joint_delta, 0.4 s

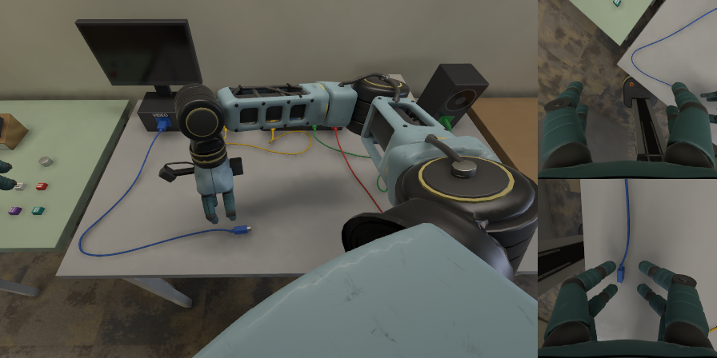R joints 64 48 -69 121 88 -97 99, 354 -127 73, -19 11 -98, 85 -47 -22, 29, tips 19 -22 131, 19 23 131, -19 22 131, -19 -22 131. L joints 120 39 -102 90 -67 97 -40, 488 174 263, 0 0 -100, 0 -100 0, 112, tips 19 66 131, 19 -66 131, -19 -66 131, -19 66 131. Torso joints 688. Base. Head -40 55. Camera 108 -47 527, 44 -37 -82, -64 -77 0

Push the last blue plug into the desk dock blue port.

R487517503525508509543501i500500500m500500500r500500500 L500500500500500500500500 B500500500
